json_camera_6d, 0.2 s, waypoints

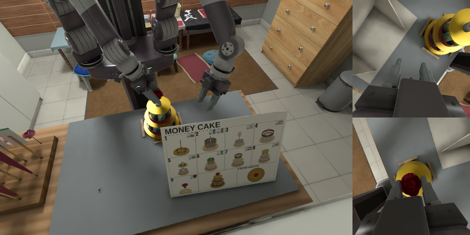R -82 -90 690, 46 52 72, 2 81 -59, 45. L 114 -55 667, -25 72 64, -58 -65 50, 44. Base. Camera 725, -3 -59 -81
{"right": {"position": [-0.082, -0.090, 0.690], "rotation": [0.888, -0.283, -0.364, 0.016, 0.808, -0.588], "gripper": 0.045}, "left": {"position": [0.114, -0.055, 0.667], "rotation": [-0.776, 0.243, -0.581, -0.576, -0.647, 0.499], "gripper": 0.044}, "base": [0.000, 0.000, 0.000]}

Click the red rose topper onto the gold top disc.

{"right": {"position": [-0.081, -0.086, 0.695], "rotation": [0.887, -0.283, -0.365, 0.016, 0.808, -0.589], "gripper": 0.045}, "left": {"position": [0.113, -0.055, 0.667], "rotation": [-0.776, 0.243, -0.582, -0.576, -0.647, 0.499], "gripper": 0.044}, "base": [0.000, 0.000, 0.000]}
